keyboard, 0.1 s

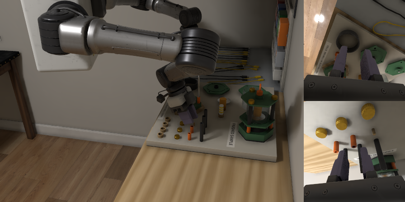R 99 643 1025, 38 90 -23, 52 0 86, 26. L 142 564 1433, 0 100 0, 100 0 6, 30. Base. Camera 728, -3 48 88, 100 6 0

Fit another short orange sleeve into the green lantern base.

R> f2
